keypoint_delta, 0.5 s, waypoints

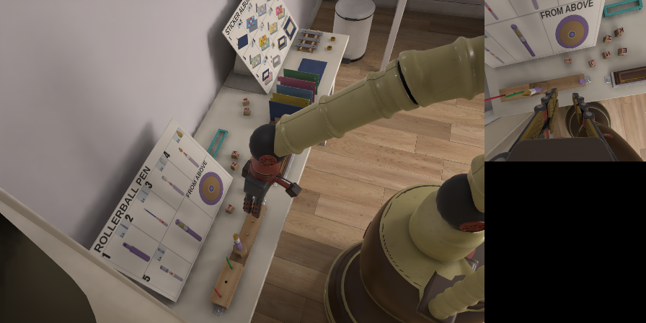R -57 840 426, -17 98 3, 50 6 87, 32. Camera 997, -9 83 56, 99 11 0

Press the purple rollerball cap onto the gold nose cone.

R543566539460485512433478523
